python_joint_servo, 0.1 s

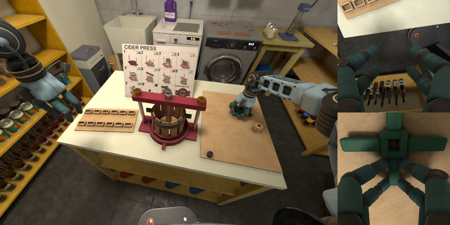R joints 89 46 -116 54 -74 68 -35, 567 -418 869, 0 0 -100, -76 -65 0, 10, tips 19 -13 130, 19 13 130, -19 13 130, -19 -13 130. L joints 104 70 -85 112 -79 105 -70, 422 299 1105, -1 0 -100, -40 -91 0, 43, tips 19 30 131, 19 -30 131, -19 -29 131, -19 29 131. Torso joints 725. Base. Head -4 50. Camera 132 -6 1421, 64 -4 -77, -7 -100 0
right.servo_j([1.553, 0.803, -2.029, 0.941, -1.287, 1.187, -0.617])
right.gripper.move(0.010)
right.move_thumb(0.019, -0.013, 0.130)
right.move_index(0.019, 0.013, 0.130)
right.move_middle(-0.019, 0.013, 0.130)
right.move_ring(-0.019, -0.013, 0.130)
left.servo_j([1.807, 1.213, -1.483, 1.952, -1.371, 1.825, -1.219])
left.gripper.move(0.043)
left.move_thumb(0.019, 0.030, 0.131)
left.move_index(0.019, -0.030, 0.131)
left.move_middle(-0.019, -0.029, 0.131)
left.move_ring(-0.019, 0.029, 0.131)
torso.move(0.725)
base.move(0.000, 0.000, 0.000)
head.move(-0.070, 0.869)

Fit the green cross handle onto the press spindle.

right.servo_j([1.668, 0.834, -2.023, 1.062, -1.317, 1.275, -0.550])
right.gripper.move(0.000)
right.move_thumb(0.019, 0.004, 0.122)
right.move_index(0.019, -0.014, 0.114)
right.move_middle(-0.019, -0.014, 0.114)
right.move_ring(-0.019, 0.014, 0.115)
left.servo_j([1.807, 1.216, -1.482, 1.954, -1.371, 1.825, -1.220])
